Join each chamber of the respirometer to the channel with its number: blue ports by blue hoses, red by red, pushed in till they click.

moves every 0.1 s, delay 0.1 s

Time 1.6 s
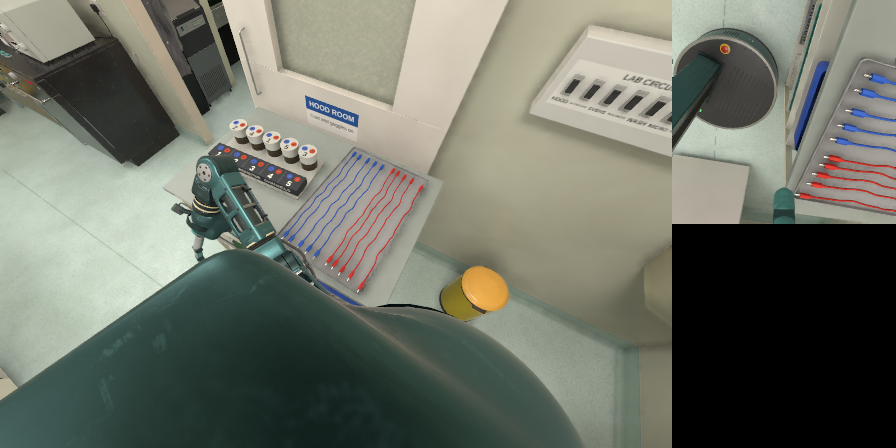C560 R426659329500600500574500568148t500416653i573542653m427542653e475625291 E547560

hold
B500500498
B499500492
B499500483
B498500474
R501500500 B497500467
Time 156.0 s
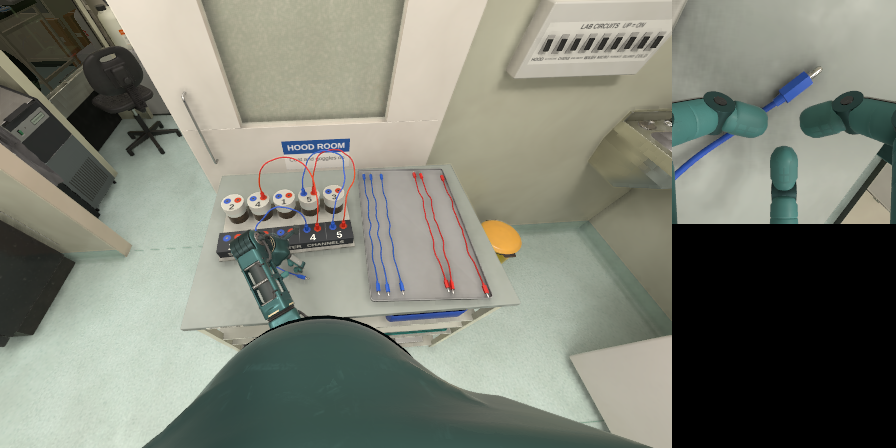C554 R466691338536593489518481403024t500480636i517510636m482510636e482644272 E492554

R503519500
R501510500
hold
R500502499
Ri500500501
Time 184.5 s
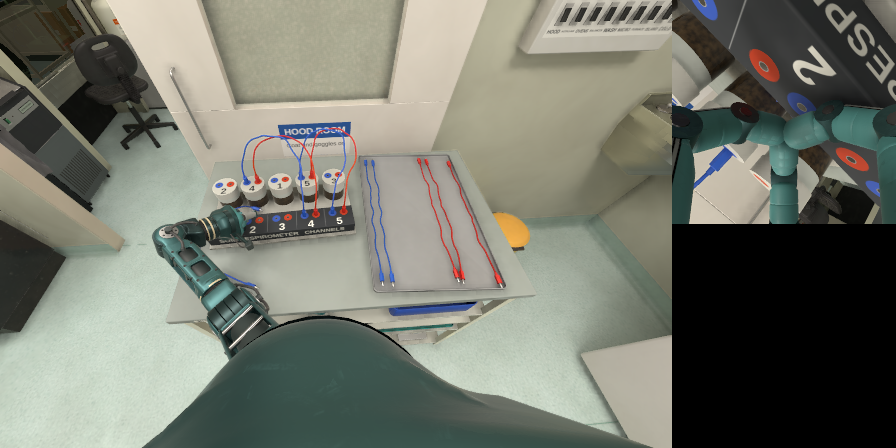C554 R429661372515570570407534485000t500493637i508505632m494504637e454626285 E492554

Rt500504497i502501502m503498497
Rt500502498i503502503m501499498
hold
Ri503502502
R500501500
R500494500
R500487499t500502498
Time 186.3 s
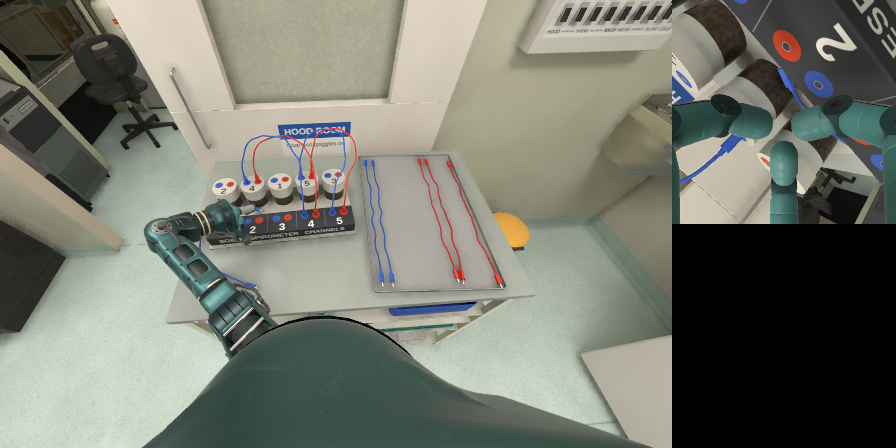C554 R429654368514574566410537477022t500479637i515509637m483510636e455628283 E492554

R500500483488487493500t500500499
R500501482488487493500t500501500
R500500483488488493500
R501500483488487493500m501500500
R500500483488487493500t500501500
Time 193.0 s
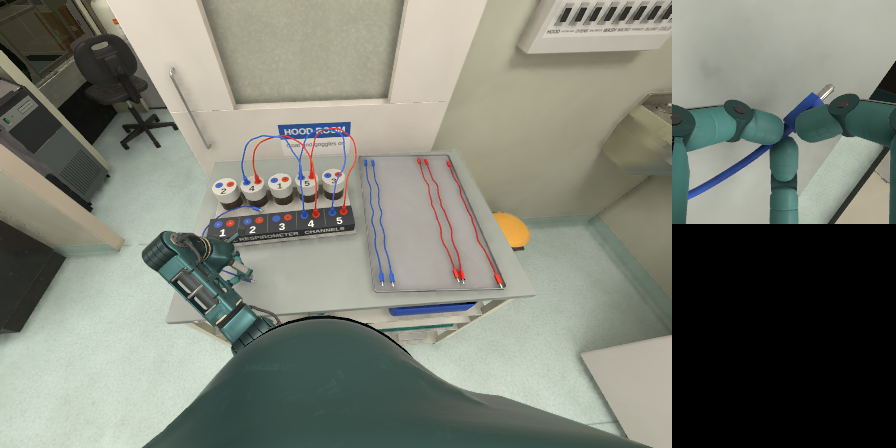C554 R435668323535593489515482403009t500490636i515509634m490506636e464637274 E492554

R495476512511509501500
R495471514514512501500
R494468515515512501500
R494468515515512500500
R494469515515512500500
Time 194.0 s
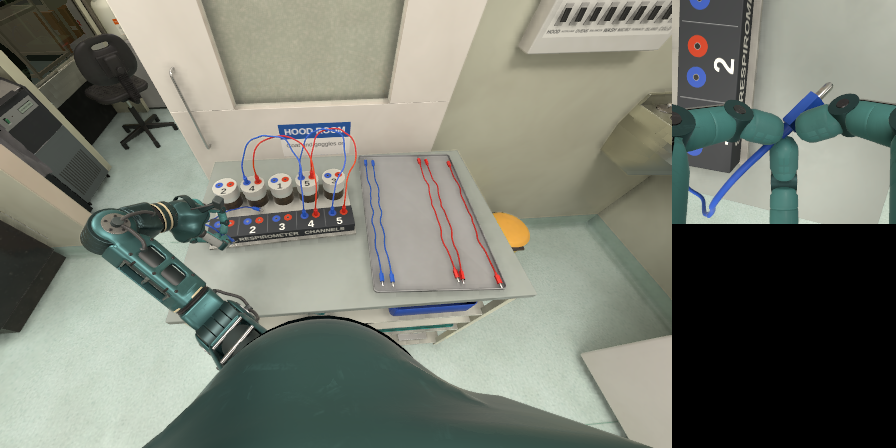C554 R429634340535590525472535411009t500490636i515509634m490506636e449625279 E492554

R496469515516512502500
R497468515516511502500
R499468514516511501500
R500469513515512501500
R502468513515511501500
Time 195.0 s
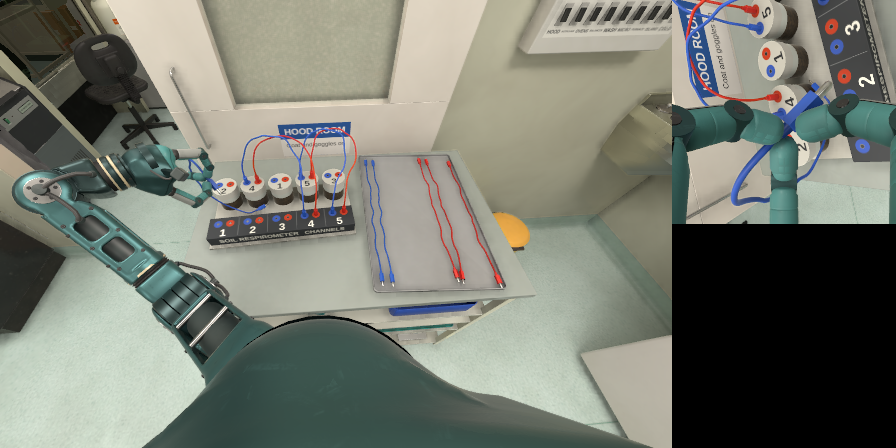C554 R430598356548568556441572464009t500490636i515509634m490506636e438608287 E492554

R506468512516511501500
R506467512516511501500
R507467513517510502500
R507467513517510502500
R507466512516510501500
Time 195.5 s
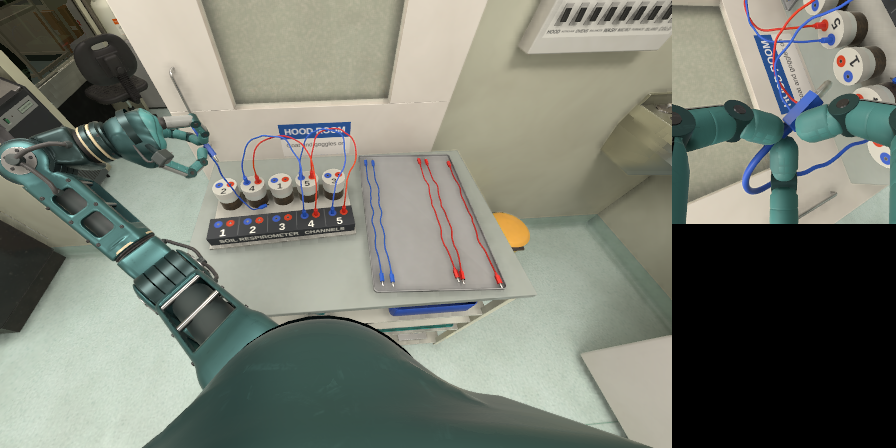C554 R434582362557553563435576496009t500490636i515509634m490506636e435599291 E492554

R507466512516509501500
R506466510514507501500
R504466506511505501500
R503468501506503501500
R502470498503502500500
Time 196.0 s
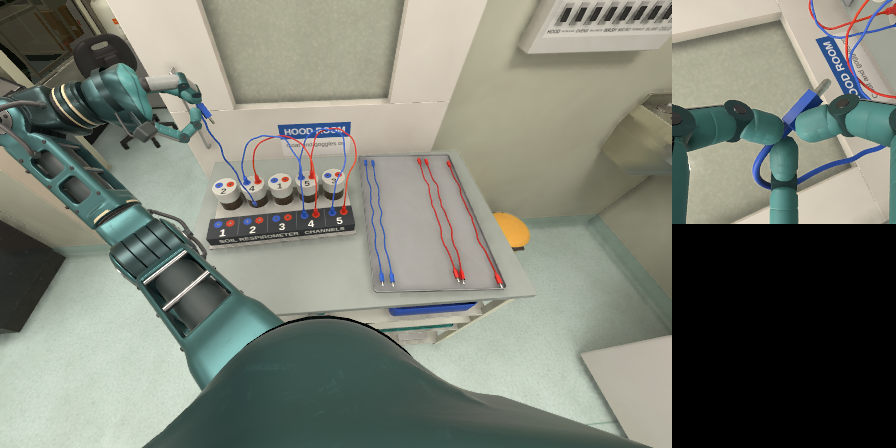C554 R437563367565538566435572523009t500490636i515509634m490506636e434586297 E492554

R501471494
R501473490
R501482481
R502490472
R501498467m504498498
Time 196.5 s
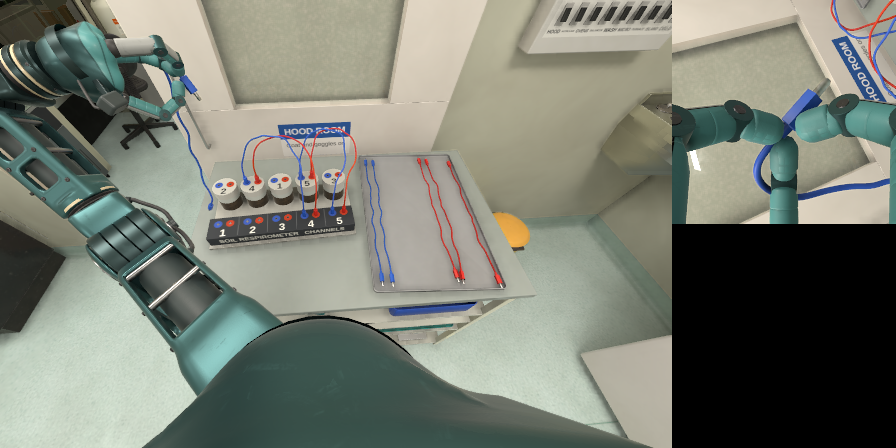C554 R437550361566537565435572525009t500490636i515509634m490506636e431579296 E492554

R502502466500500500500
R502504466
R503505466
R503505466
R502504466
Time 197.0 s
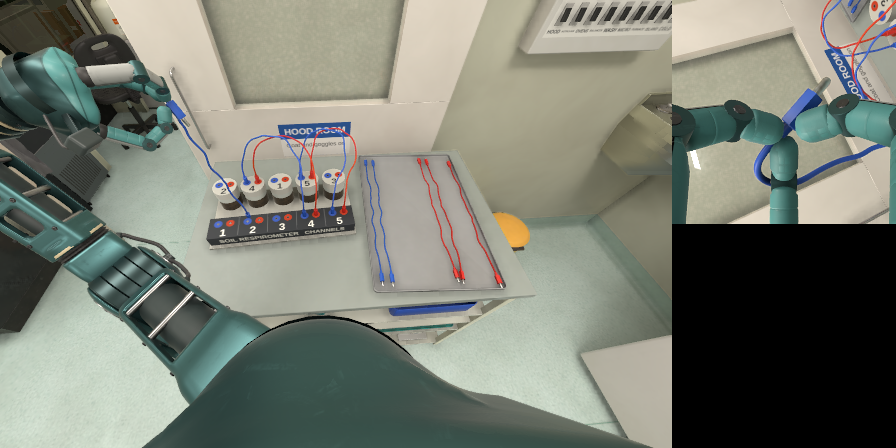C554 R439552340566537566435572525009t500490636i515509634m490506636e428592285 E492554

R502504466
R502505466
R502505466
R502507467
R502515469
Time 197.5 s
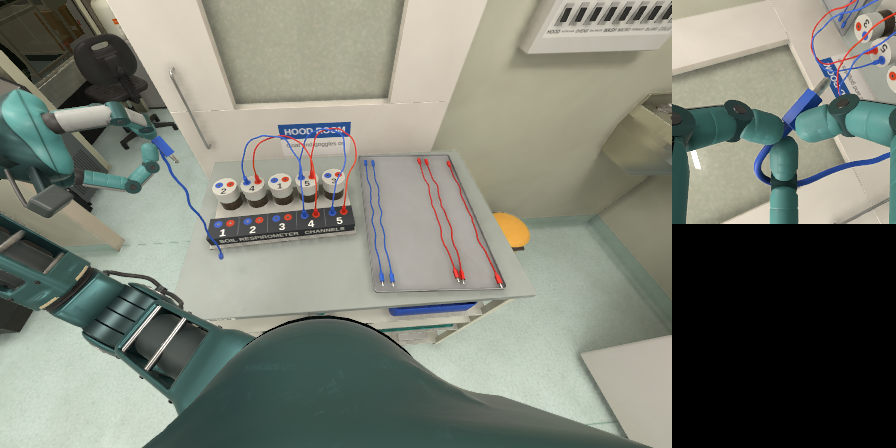C554 R439555322566537566435572525009t500490636i515509634m490506636e426600274 E492554

R502526472
R501539477
R501548482
R501553489500499500500
R500553497500497501500
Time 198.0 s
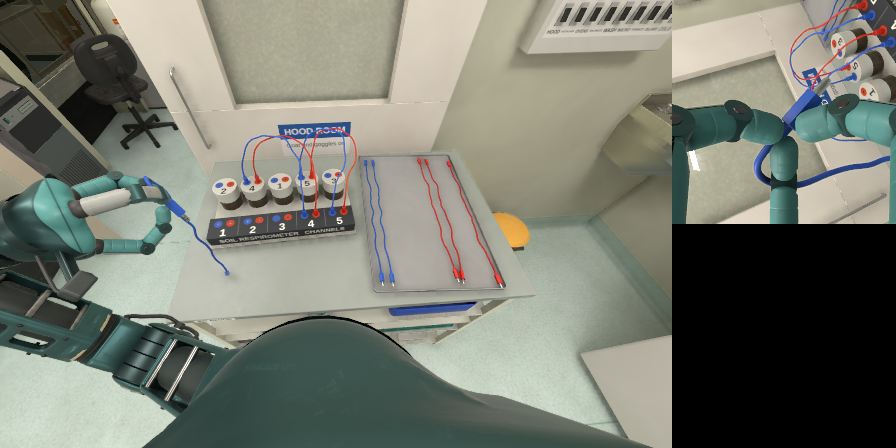C554 R440576311565536567435572524009t500490636i515509634m490506636e433617264 E492554

R500550511501494502500
R501547525502491503500
R501546531501489503500
R500546532501489503500
R498545533501490504500
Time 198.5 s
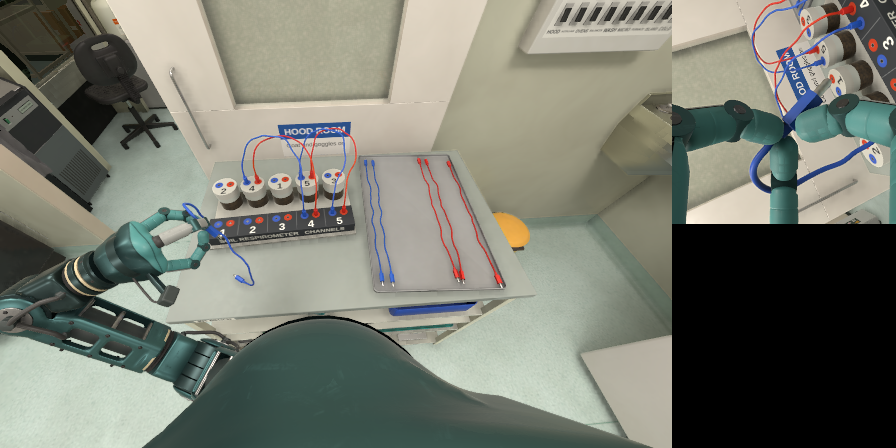C554 R440602323552537577429569515009t500490636i515509634m490506636e448631263 E492554

R496543534501492505500
R492540536502493506500
R489537539502494508500
R486534541501496509500
R484532543501498509500
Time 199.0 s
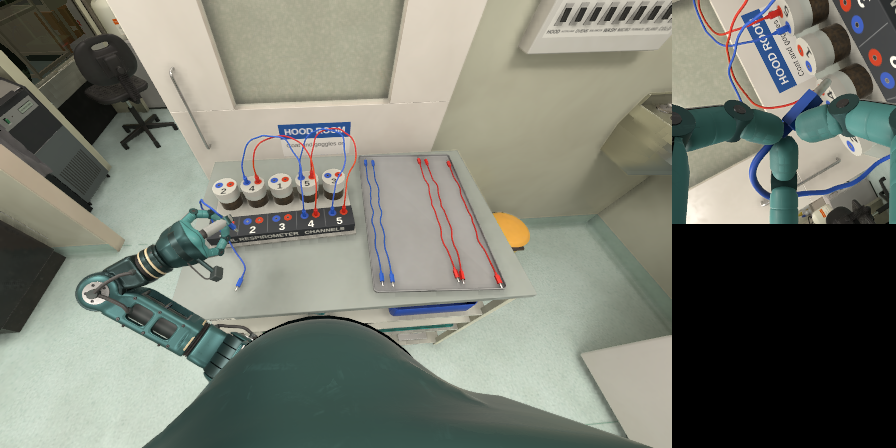C554 R436622341539539583421560509009t500490636i515509634m490506636e454635266 E492554

R484531543501499510500
R486532543500499511500
R491534541500499511500
R496536538500499510500
R499531530500500509500
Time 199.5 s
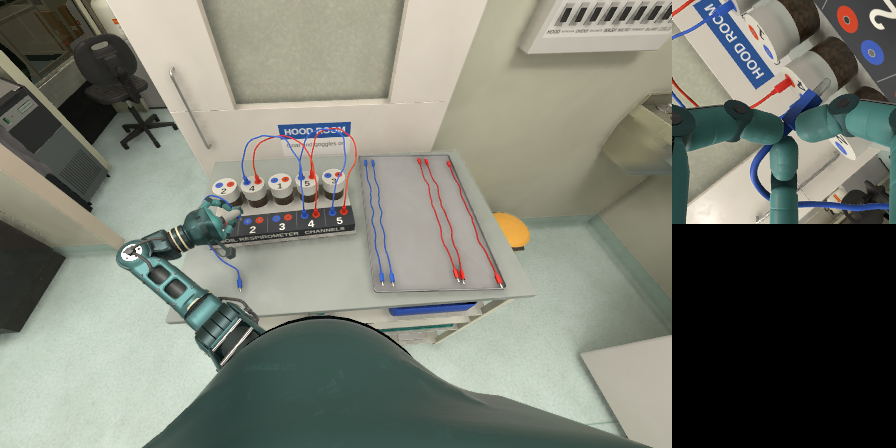C554 R430641364531544584411545509009t500490636i515509634m490505636e450627278 E492554

R500523522500500507500
R500512512500499504500
R500504503
hold
hold
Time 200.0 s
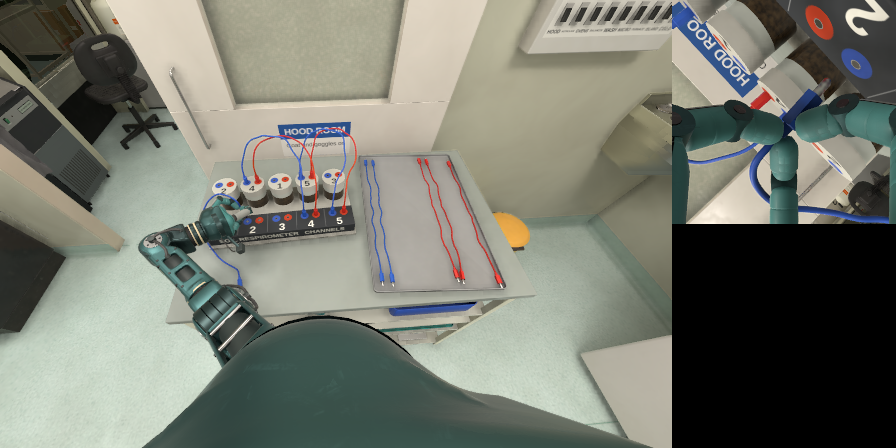C554 R430650372527546584408538509009t500490636i515509634m490505636e449623284 E492554

R499503501502502503500
R499508501503503506500
R499509501504504507500
R499508501504504506500
R500507500502502504500
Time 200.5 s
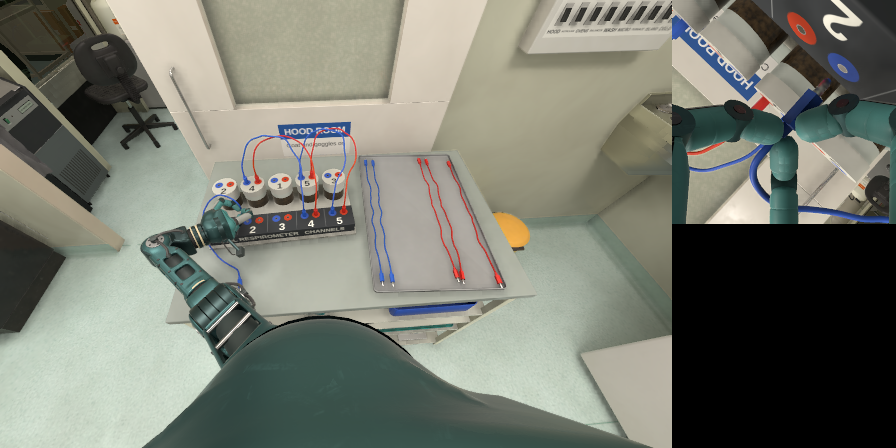C554 R429653372528544585406530515009t500490636i515509634m491505636e448621285 E492554

R501506500
R500505500
R500504500
R500505500
R500506500
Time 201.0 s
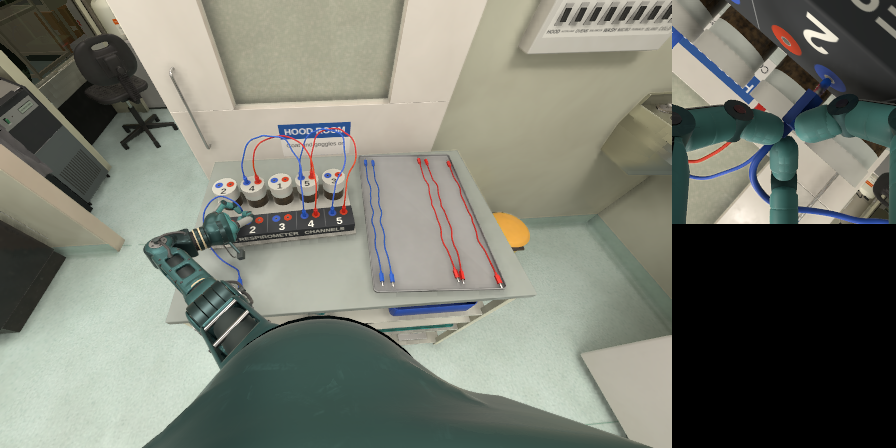C554 R429656372527544585405527517008t500490636i514508633m491505636e447619286 E492554

R500508500498500500500
R501510500496500500500t500504498i501501501m505497497
R501511500492500502500
R501512499487500503500
R501513499485500503500t500505498i501501501m506496497
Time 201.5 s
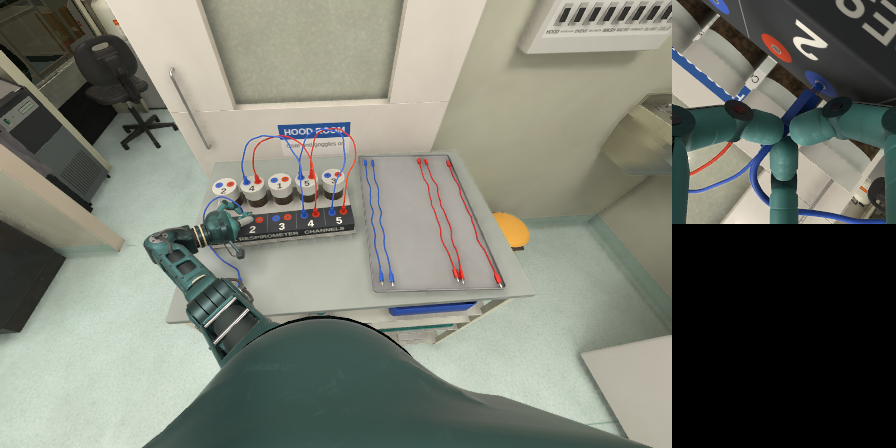C554 R429658372526552581404525514007t500490636i512507633m490506636e447619287 E492554

R501512500485500504500t500505497m507496496
R502513499485500504500t500506497i498499499m508495495
R502515499486499503500m509495495
R501517500489499502500t500507496i497498498m510494494
R501518500492500501500
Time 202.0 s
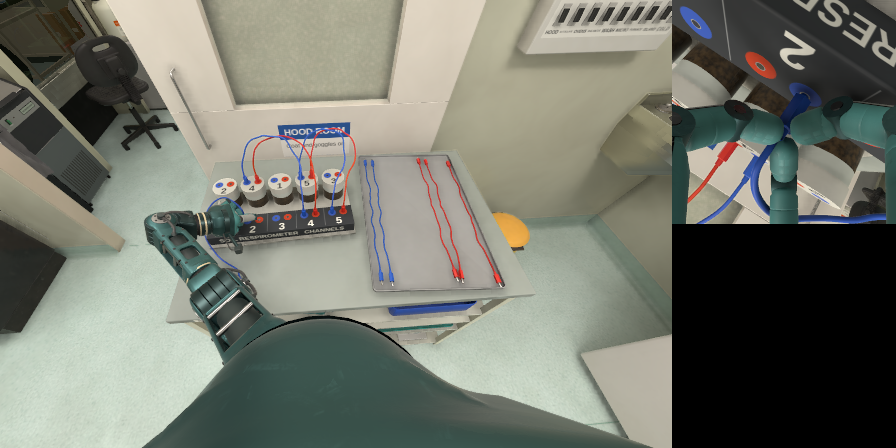C554 R428659372521571567402520509007t500490636i512507633m489506635e448617291 E492554

R500520500
R500520500t500509495i498499498m512493493
R500520499
R500519499496499499500
R500515498
R500511498
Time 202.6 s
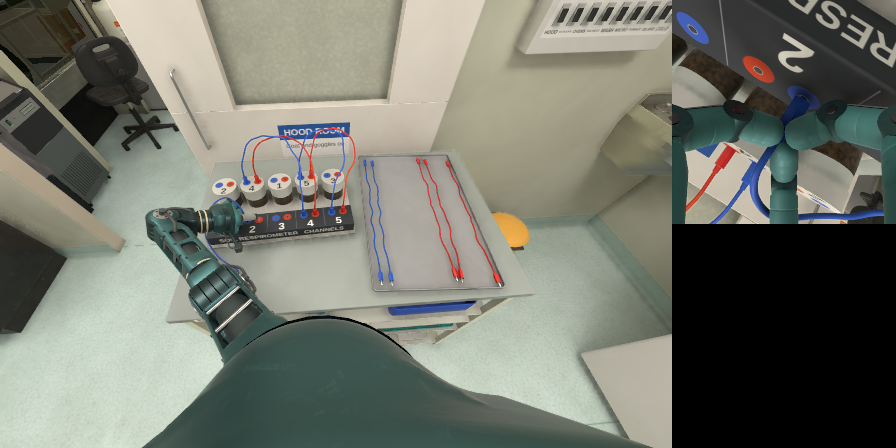C554 R428660373520573565402519509005t500490634i509505631m489506635e447616293 E492554

hold
hold
R499514500
R499517502
R499519503
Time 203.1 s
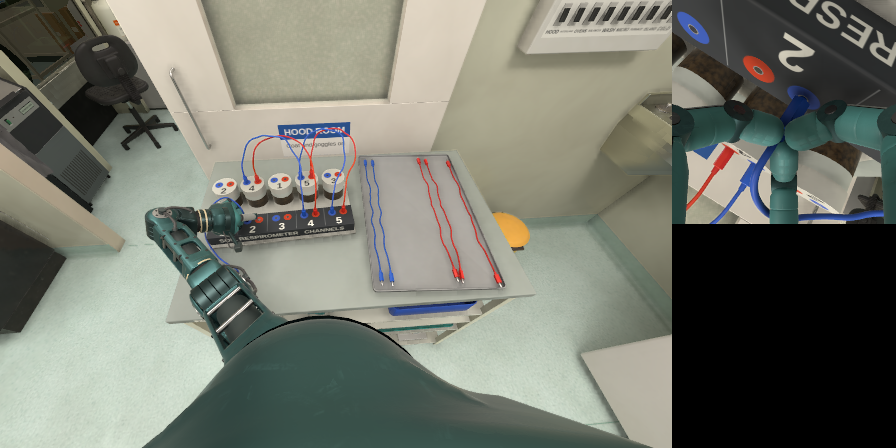C554 R429660372521574564402520509005t500490635i509505630m490506635e447616293 E492554

R499521503
R499522502
Rt500508497i501501501m511494494
Rt500505500i504502503m507496497
Rt500504500i505503504m506496498
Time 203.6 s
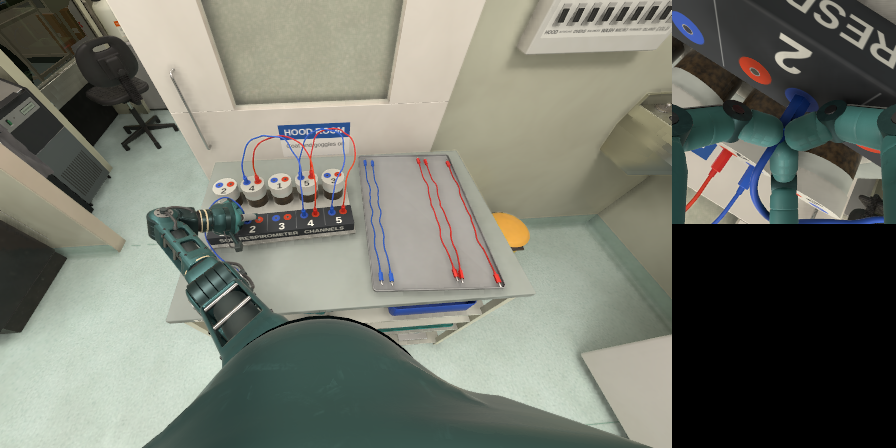C554 R428661374521574564402520509005t500490634i509505631m489506635e446614294 E492554

R499513499
R500507499
R500506500
hold
hold
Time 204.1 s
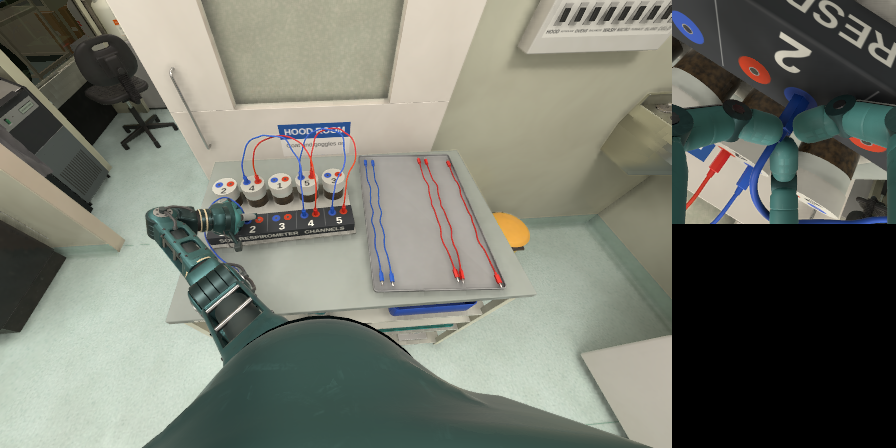C554 R429661372521575563402520508009t500490635i514508634m489506636e448615293 E492554

R500503500t500503499m505497497
R500500500t500498500i502501501m500500499
R499499500500500500500t500492501i503502502m495503500
R499497498t500490501i504502502m493504500
R498487492501498500500m493504500
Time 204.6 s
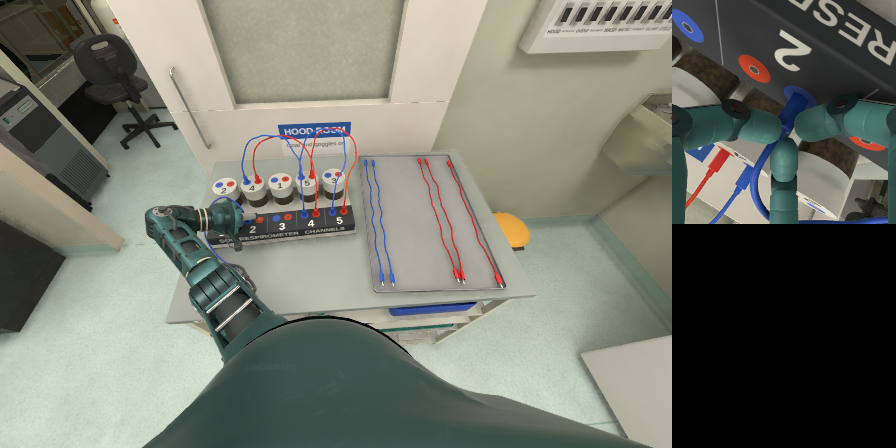C554 R429660372521575563402520508012t500487636i515509635m489507636e448615292 E492554

R496477486502495500500t500496500m496502500
R494466479504493499500
R493458475505491498500
R493454473505490498500
R494457474504490497500
